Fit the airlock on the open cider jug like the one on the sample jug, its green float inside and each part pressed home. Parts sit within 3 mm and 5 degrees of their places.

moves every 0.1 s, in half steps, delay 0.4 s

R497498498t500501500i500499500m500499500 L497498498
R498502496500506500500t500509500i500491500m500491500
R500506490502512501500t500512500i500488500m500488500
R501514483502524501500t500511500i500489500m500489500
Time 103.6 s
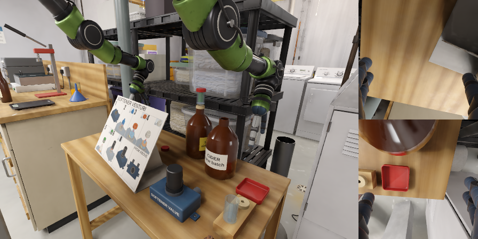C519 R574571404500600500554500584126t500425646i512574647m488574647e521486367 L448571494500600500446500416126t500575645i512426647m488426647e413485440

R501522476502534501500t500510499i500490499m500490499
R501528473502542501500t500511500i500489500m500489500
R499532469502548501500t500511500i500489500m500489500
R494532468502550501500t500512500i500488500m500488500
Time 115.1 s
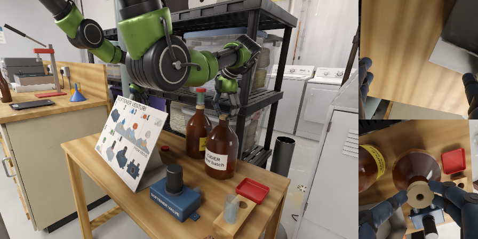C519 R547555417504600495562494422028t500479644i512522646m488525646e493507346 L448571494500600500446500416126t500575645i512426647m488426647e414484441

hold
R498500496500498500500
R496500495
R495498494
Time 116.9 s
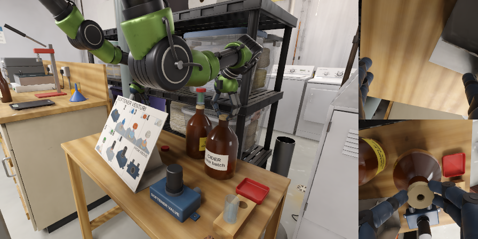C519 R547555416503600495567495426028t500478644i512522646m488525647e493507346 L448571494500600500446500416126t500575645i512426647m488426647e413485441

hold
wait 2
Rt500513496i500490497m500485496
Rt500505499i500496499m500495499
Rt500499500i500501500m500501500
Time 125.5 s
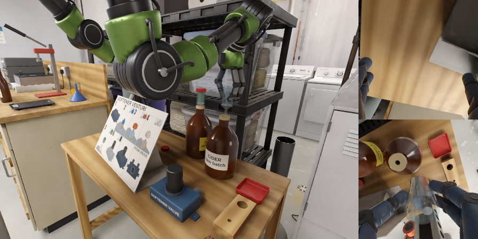C519 R544532406500600499547499412028t500478644i512524647m488524646e491508342 L448571494500600500446500416126t500575645i512426647m488426647e413484441

hold
hold
R502510501500500497500
R506518502
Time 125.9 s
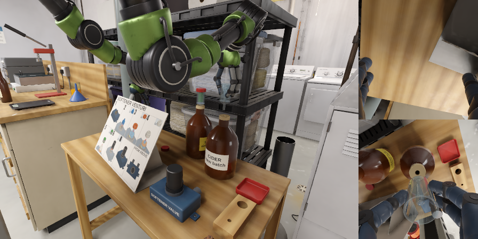C519 R545532415500600500546500411028t500478644i512523646m488523646e493507345 L448571494500600500446500416126t500575645i512426647m488426647e413484441

R506524502498500496500
R506522502
R503520502
R500516500
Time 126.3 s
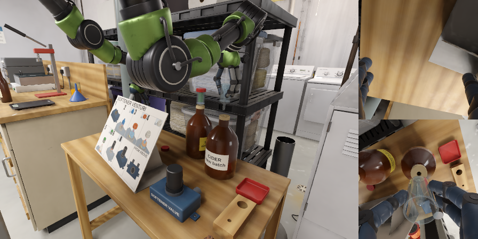C519 R545534415501600500546499411028t500478644i512523646m488523646e493507345 L448571494500600500446500416126t500575645i512426647m488426647e413484441

R498510499
hold
hold
hold
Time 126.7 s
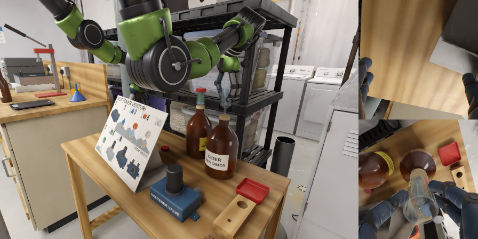C519 R546537416502600499546498411028t500478644i512523646m488523646e492507345 L448571494500600500446500416126t500575645i512426647m488426647e413484441

R498500499
R498504499498504499500
R498510499498508499500
R498514499500512500500
R498516499500512500500
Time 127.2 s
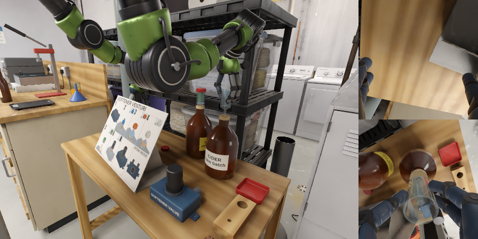C519 R546538416502600499546498411028t500478644i512523646m488523646e492507345 L448571494500600500446500416126t500575645i512426647m488426647e413484441

R498518499500512500500
R498518499501512498500
R498518499501512498500
R497518498501512498500
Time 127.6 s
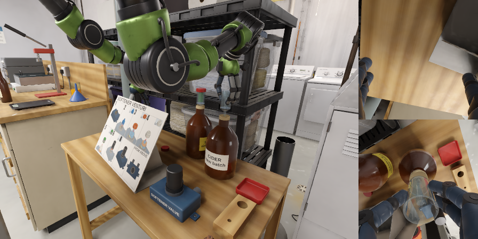C519 R546540416502600498542498409028t500477644i512523646m488523646e491507344 L448571494500600500446500416126t500575645i512426647m488426647e413484441

R498518499500512500500
R498518499
R498516499500506500500
R498518499
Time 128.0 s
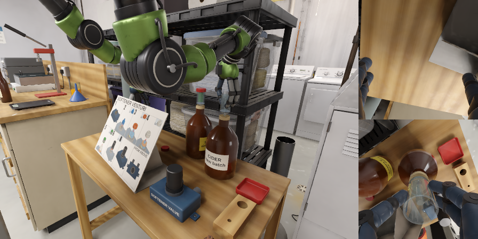C519 R546543416502600498535498406028t500477644i512523646m488523646e490508343 L448571494500600500446500416126t500575645i512426647m488426647e413484441

R498518499
R498518499
hold
R498516496502500501500t500522491i500482494m500483494
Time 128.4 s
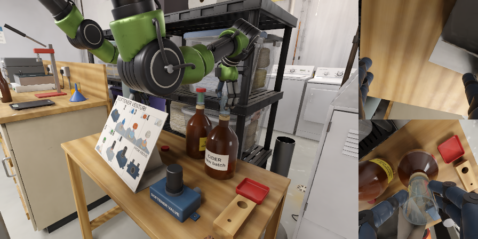C519 R546544416502600498532498405028t500477644i512523646m488523646e489508343 L447571494500600500446500416126t500575645i512426647m488426647e414484441

hold
hold
hold
hold
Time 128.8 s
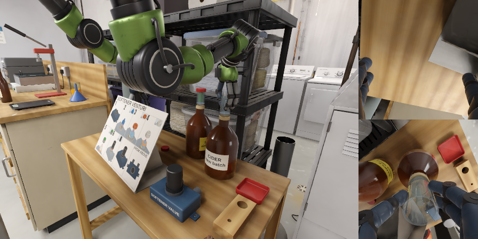C519 R546545416503600499532498405028t500478644i512523646m488524646e489508343 L447571494500600500446500416126t500575645i512426647m488426647e414484441

R500500497
hold
R500496497
R498494496
R498494496
hold
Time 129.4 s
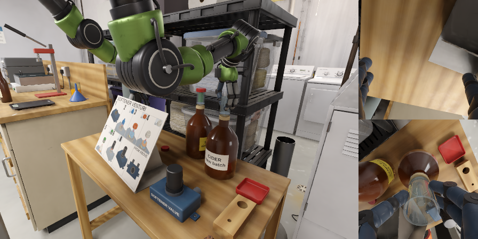C519 R546545416502600499532498405028t500478644i512524646m488524646e489508342 L447571494500600500446500416126t500575645i512426647m488426647e414484441

hold
Rt500516494i500486496m500486496 Lt500496500i500504500m500504500
Rt500506498i500495499m500495499 Lt500488500i500512500m500512500
Rt500499500i500501500m500501500 Lt500488500i500512500m500512500
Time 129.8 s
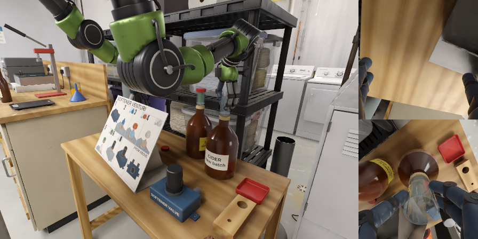C519 R546544416502600499532498405028t500478644i512524646m488524646e489508342 L448571494500600500446500416126t500575645i512426647m488426647e413484441

Rt500498500i500502500m500502500 Lt500489500i500511500m500511500
R498496499t500498500i500503500m500503500 Lt500489500i500511500m500511500
Rt500497500i500504500m500504500 Lt500489500i500511500m500511500
Lt500489500i500511500m500511500
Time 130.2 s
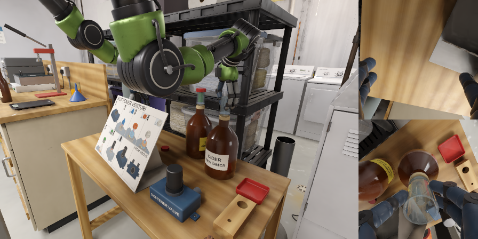C519 R546544416502600499532498405031t500476644i512524646m488525646e489508342 L448571494500600500446500416112t500565646i512436647m488436647e413484441

Rt500497500i500503500m500501500 Lt500489500i500511500m500511500
Rt500497500m500501500 Lt500489500i500511500m500511500
Rt500497501 Lt500489500i500511500m500511500
Rt500497501i500501500m500501500 Lt500489500i500512500m500512500
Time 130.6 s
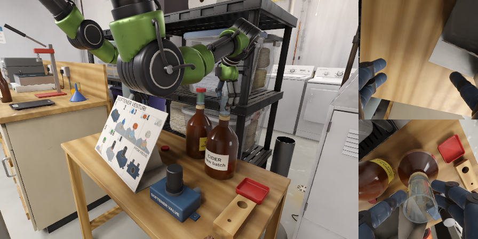C519 R546544416502600499532498405038t500473644i512528647m488529646e489508342 L448571494500600500446500416086t500552646i512449647m488449647e413484441

Lt500488500i500512500m500512500
Lt500497499i500502499m500502499
Lt500487497i500510498m500510498
Lt500498500i500502500m500502500
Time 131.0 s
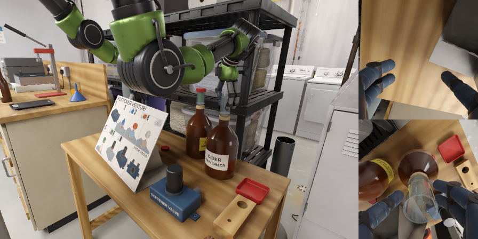C519 R546544416502600499532498405043t500470645i512530647m488529646e489508342 L448571494500600500446500416060t500539646i512462647m488462647e413484441

Lt500487498i500510499m500510499
Lt500501501i500501501m500501501
Lt500493498i500506499m500506499
R498494499t500496500i500504500m500505500 L500498497t500504501i500498501m500498501
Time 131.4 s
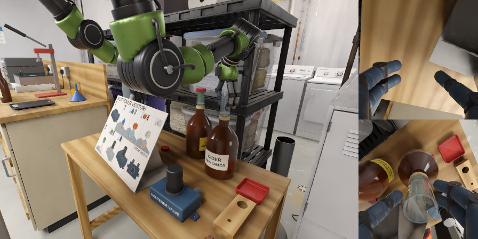C519 R546544416502600499532498405044t500469645i512530647m488530646e489508342 L448571494500600500446500416040t500528644i512471646m488471646e413484441

R498476499t500493500i500507500m500508500 L508500493502492497500
R498452499 L520502490505484494500
R500422497 L532504484507474490500
R498402493500502500500t500498500 L542506481508466489500
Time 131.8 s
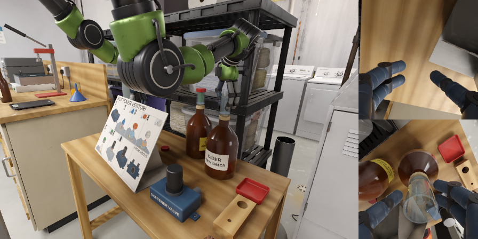C519 R546544416502600499532498405047t500467645i512532647m488532646e489508342 L448571494500600500446500416034t500526644i512474646m488474646e413484441

R499392474502508501500 L550504478508458486500
R503396450502514501500i500501500 L555502474508454486500
R507416418502520501500 L554494468508452483500
R511438396499522502500 L551486463506452485500
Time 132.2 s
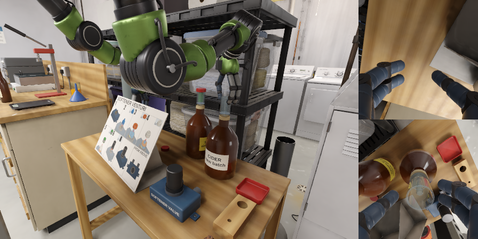C519 R546532415502600499532499405058t500462645i512537647m488537646e491508344 L453572492504600504459505409039t500529645i512472647m488472647e413487438

R512460386499522502500 L545474454505452484500
R512472391497520500500 L540462447504452485500
R510482407498518499500 L535450441502450484500
R507486428498514499500 L528436433501450486500
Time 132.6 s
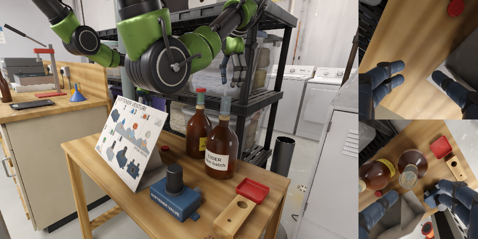C519 R548519404502600500522500402058t500462645i512537646m488537646e492508342 L462571488510599510484511402039t500529645i512472647m488472647e411492432

R504492452 L520424425499450484500
L511412416497452485500
L500404407494454485500
L492398401492456487500
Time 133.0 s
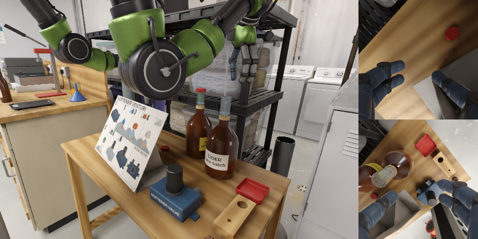C519 R550517390502600500513499401058t500462645i512537646m488537646e490509337 L467565481514598514508513401039t500529645i512472647m488472647e406500422

L480400394491458488500
L469406389490462493500
L456420383491466496500
L444432379491472498500
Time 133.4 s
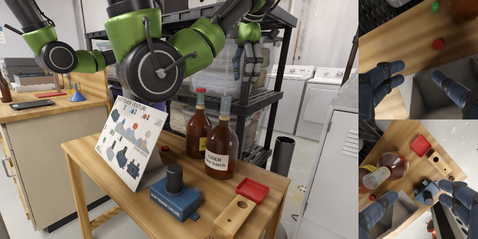C519 R550516387502600499512499401058t500462645i512537646m488537646e489509336 L469551467517597517534510406039t500529645i512472647m488472647e398506409

L434446379490476500500
L426456379490478503500
L421464379491482506500
L420468381491484506500
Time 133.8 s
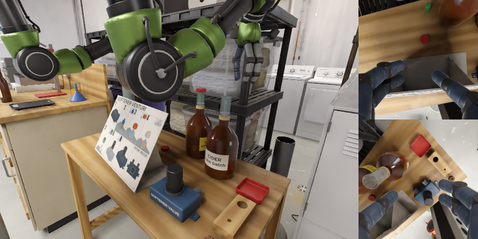C519 R550516387502600499512499401058t500462645i512537646m488537646e489509336 L463537450517597516552505415039t500529645i512472647m488472647e389510396

L422472388491486506500
L426476399491488506500
L437482414494492505500
L450486434494494505500
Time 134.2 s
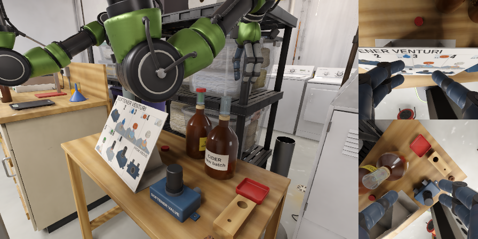C519 R550516387502600499512499401058t500462645i512537646m488537646e489509336 L450530429514598513562502421039t500529645i512472647m488472647e376512383

L467490457
hold
L493498490
hold
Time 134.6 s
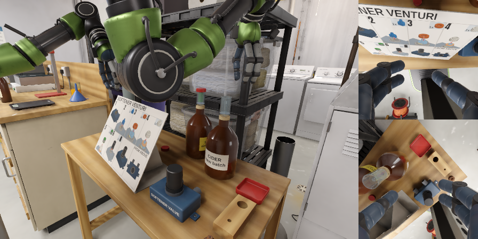C519 R550516387502600499512499401058t500462645i512537646m488537646e489509336 L442528416511599510565501424039t500529645i512472647m488472647e365510374

hold
hold
hold
hold
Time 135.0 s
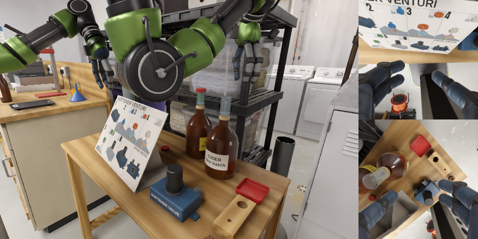C519 R550516388502600499512499401058t500462645i512537646m488537646e489509336 L440527414510599509566500425039t500529645i512472647m488472647e363510373

L496498499
hold
L497498498
hold
L497500498
hold
